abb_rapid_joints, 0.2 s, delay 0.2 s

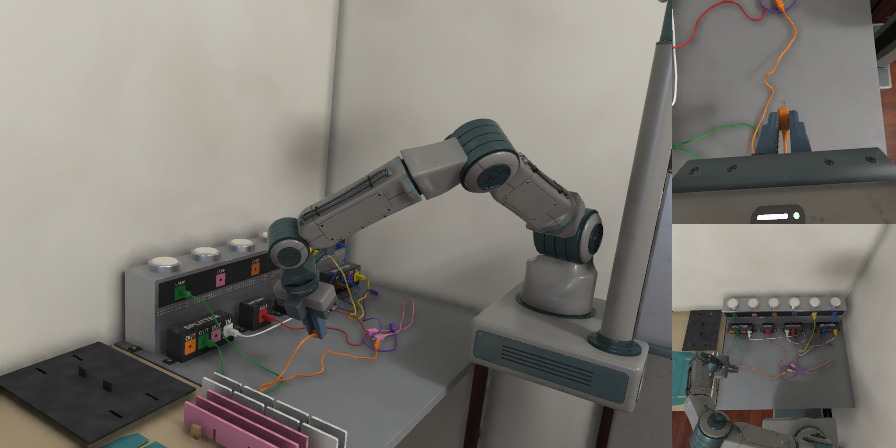R joints -79 61 -42 81 17 72 128, 414 384 130, 1 -49 -87, -100 -2 1, 12. Torso joints 586. Camera -154 1229 573, 53 -82 -22, -83 -55 8
MoveAbsJ [-78.8,60.5,-41.6,80.5,16.6,71.8,127.7], vmax, fine, tool0;
g_MoveTo 11.9;
Set_torso [586.1];

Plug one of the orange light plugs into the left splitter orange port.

MoveAbsJ [-77.5,59.9,-38.8,79.2,6.2,59.1,106.1], vmax, fine, tool0;
g_MoveTo 5.9;
